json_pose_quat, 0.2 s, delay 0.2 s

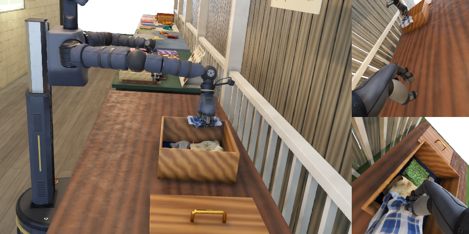R 664 -472 134, 5 35 -93, -13 -93 -36, 0, tips 14 36 126, 26 48 125, 7 51 127, -10 43 56, -22 42 51. L 529 242 154, 0 0 -100, -44 90 0, 23, tips 15 -28 124, 24 -66 125, 6 -65 125, -10 -40 66, -22 -39 60. Base. Camera 192 -1923 686, 21 92 -33, 98 -19 8
{"right": {"position": [0.664, -0.472, 0.134], "rotation": [0.181, -0.981, 0.067, -0.011], "gripper": 0.000, "thumb": [0.014, 0.036, 0.126], "index": [0.026, 0.048, 0.125], "middle": [0.007, 0.051, 0.127], "ring": [-0.010, 0.043, 0.056], "little": [-0.022, 0.042, 0.051]}, "left": {"position": [0.529, 0.242, 0.154], "rotation": [0.000, 0.224, -0.975, -0.002], "gripper": 0.023, "thumb": [0.015, -0.028, 0.124], "index": [0.024, -0.066, 0.125], "middle": [0.006, -0.065, 0.125], "ring": [-0.010, -0.040, 0.066], "little": [-0.022, -0.039, 0.060]}, "base": [0.000, 0.000, 0.000]}

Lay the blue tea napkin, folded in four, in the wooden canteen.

{"right": {"position": [0.663, -0.484, 0.116], "rotation": [0.175, -0.982, 0.072, -0.012], "thumb": [0.018, 0.064, 0.116], "index": [0.021, 0.037, 0.121], "middle": [0.005, 0.038, 0.119]}, "left": {"thumb": [0.015, -0.027, 0.124], "index": [0.024, -0.067, 0.125], "little": [-0.021, -0.039, 0.060]}}
